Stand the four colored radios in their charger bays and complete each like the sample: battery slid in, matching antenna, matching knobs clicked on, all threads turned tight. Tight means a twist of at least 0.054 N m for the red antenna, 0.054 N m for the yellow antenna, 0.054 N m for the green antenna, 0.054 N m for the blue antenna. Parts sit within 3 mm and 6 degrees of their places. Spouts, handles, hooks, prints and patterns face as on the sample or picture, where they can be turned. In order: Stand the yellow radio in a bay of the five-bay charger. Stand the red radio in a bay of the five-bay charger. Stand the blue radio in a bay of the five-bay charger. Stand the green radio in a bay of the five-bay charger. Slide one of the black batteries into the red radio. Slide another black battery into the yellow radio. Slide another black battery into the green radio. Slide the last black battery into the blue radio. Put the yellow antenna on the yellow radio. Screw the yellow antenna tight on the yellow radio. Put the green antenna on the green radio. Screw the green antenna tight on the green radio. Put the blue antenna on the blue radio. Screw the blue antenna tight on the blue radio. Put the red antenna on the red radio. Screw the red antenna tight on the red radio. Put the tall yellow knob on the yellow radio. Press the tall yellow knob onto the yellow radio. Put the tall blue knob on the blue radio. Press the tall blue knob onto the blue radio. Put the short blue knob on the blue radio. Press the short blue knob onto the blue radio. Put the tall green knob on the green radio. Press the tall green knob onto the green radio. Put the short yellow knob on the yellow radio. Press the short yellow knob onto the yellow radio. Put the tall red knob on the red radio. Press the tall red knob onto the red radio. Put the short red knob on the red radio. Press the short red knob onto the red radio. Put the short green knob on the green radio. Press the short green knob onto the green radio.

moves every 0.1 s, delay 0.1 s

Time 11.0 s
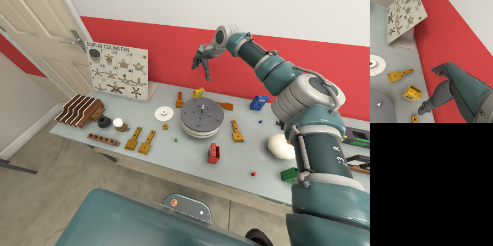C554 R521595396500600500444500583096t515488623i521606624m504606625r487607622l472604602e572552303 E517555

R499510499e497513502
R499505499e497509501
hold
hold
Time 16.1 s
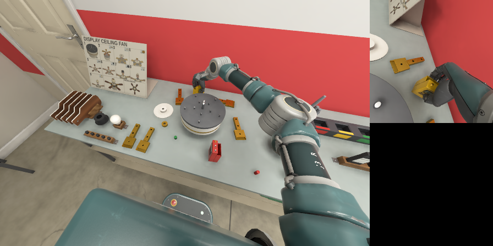C554 R521622396500600500444500583038t515518625i521571626m504571626r488571622l473573609e570567302 E517555

Rt501518496i500493498m500497498r500498499
Rt502528492i500488496m500495497r500496499
Rt502530491i499485495m500493497
Ri499483495m500491497l500498500
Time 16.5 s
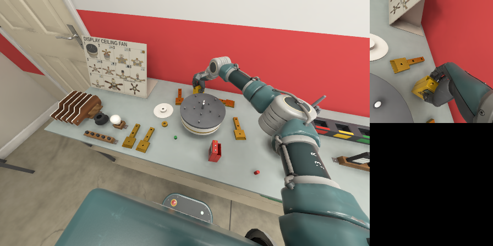C554 R521623396500600500444500583035t516521624i521570625m504570625r487569622l472568609e570567302 E517555

Rt501528492
R499497499t500528492
R499489499m501491498r501495499
R499478499
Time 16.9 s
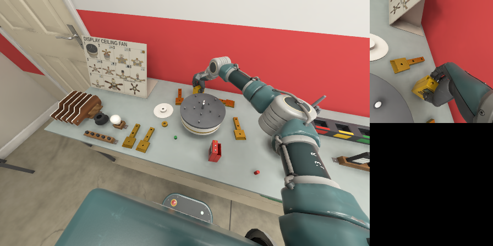C554 R521622396500600500443500583034t516521624i520571625m504570625r487569622l472566609e570567302 E517555

R499467499
R498460499
R497457498
R498456499e498476503
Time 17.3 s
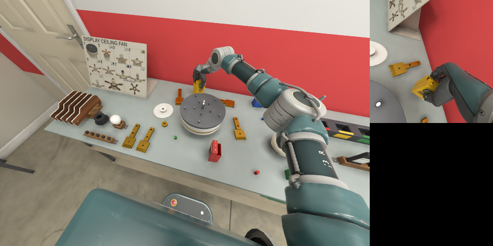C554 R521611396500600500444500583034t516521624i520570625m504570625r488569622l472566609e572561302 E517555

R499456499e497475503
R498456499t499529491
R498461499
R498468499
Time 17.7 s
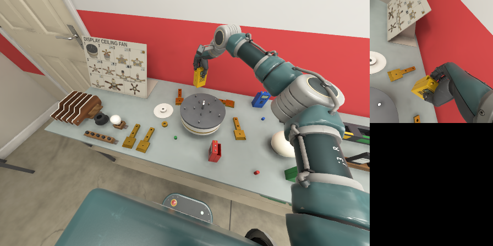C554 R521593396500600500444500583034t516521624i520570625m504570625r488569622l472566609e572551303 E517555

R499481499
R499492499
hold
hold
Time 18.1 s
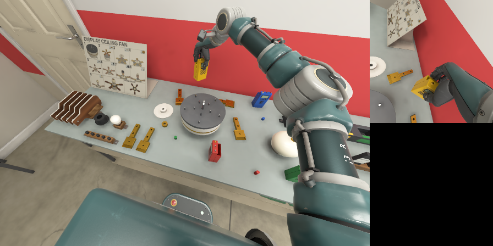C554 R521584396500600500443500583034t516521624i520570625m504570625r488569622l472566609e571547303 E517555

hold
Rt498528492 B500499500
B500495502
B499488505
R500499498 B498480509
B496472513
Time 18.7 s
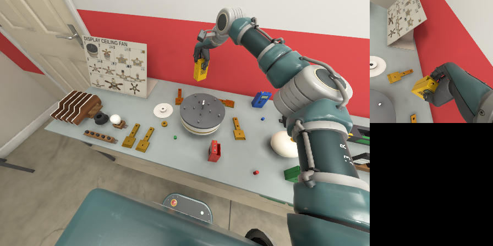C554 R521584396500600500444500583034t515521624i520570625m504570625r488569622l472566609e572547303 E517555

B496464516
B495457519
B495452522
B495448524
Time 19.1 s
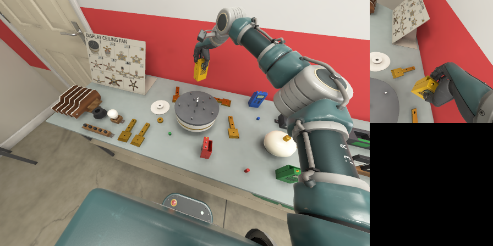C554 R521584396500600500444500583034t515521625i520570625m504570625r488569622l472566609e572547303 E517555

B495445525
B495443526
B495442527
B495442527
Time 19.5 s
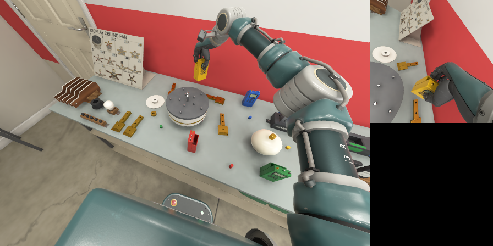C554 R521584396500600500444500583034t515521625i520570625m504570625r488569622l472566609e571547303 E517555

B494443526
B494446525
B495450523
B496455521
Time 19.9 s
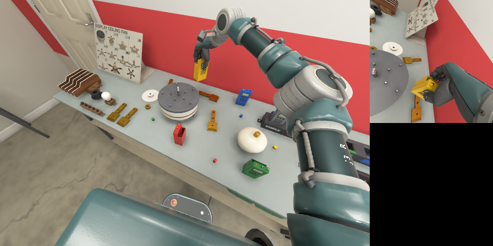C554 R520584396500600500444500583034t515521625i520570625m504570625r488569622l472566609e570547303 E517555

B496461518
B496468515
B497475511
B498483508
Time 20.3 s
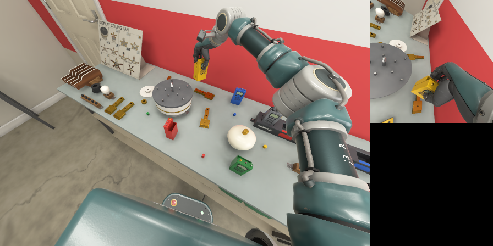C554 R520584396500600500444500583034t515521625i520570625m504570625r488569622l472566609e570547303 E517555

B499491504
hold
hold
hold
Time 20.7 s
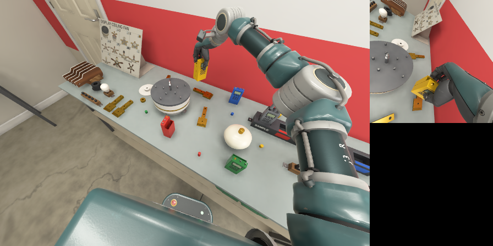C554 R520584396500600500444500583034t515521625i520570625m504570625r488569622l472566609e570547303 E517555

hold
hold
hold
hold
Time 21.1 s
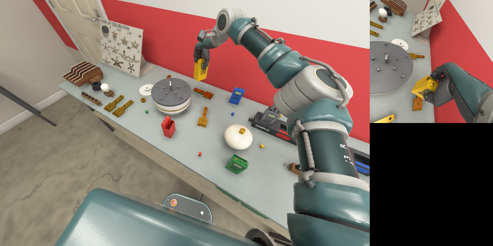C554 R521584396500600500444500583034t515521625i520570625m504570625r488569622l472566609e571547303 E517555

Rt500529491i500484496m500491497r500494498
E490498
E465493
E434486
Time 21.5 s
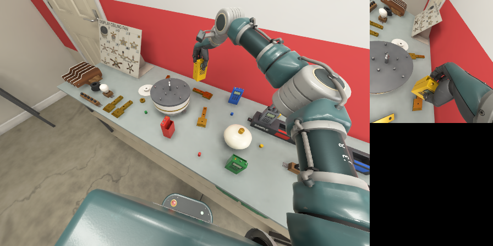C554 R519584396500600500443500582034t515521624i521570625m504570625r487569622l472566609e570547303 E516555

E412481
E411481
E432486
hold
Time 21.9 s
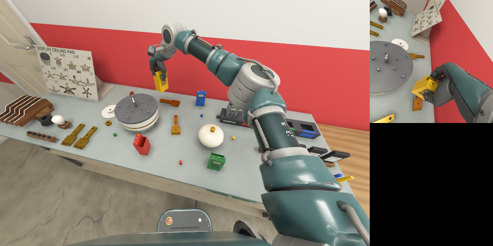C550 R462585391500600500418500557034t515521624i521570625m504570625r487569622l472566609e542549321 E496551

hold
hold
hold
hold
hold
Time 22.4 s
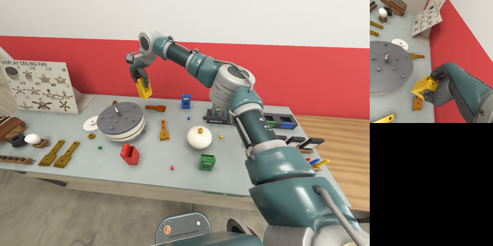C549 R448586386500600500413500549034t515521624i521570625m504570625r487569622l472566609e534549324 E491550

R500497498
R501487498500502500500
R505474498500505500500
R517463497500508500500
R531460495500509500500
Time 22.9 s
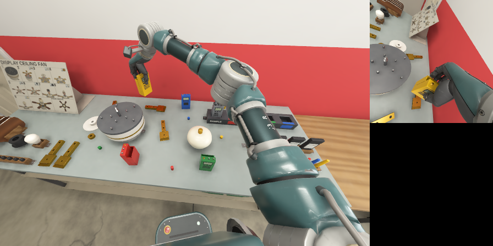C549 R449581386500600500415500552034t515521624i521570625m504570625r487569622l472566609e534546324 E491550

R547468495500510500500e543484498
R558479494500511500500e554489495
R564489494500512500500
R564494493500512500500
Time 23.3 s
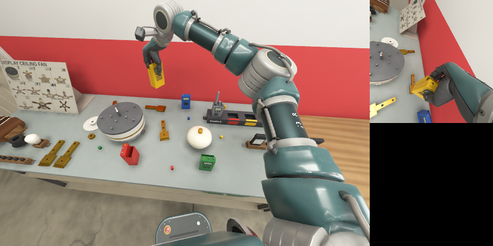C549 R470567384500600501425500566034t515521624i521570625m504570625r487569622l472566609e552539324 E491550

R563496493499512500500
R563496493499511499500e549501482
R563496493500511499500e546500480
R564496493500512499500e544500477
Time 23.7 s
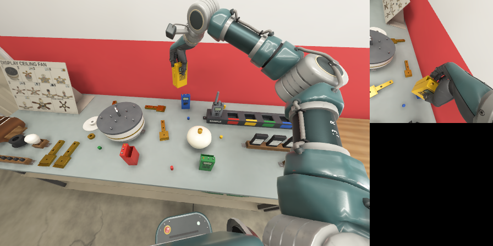C549 R498566382500600500437500578034t515521624i521570625m504570625r487569622l472566609e575540317 E491550

R564496493500512500500
R564496493499511500500
R563496493499511500500
R563497494500512499500
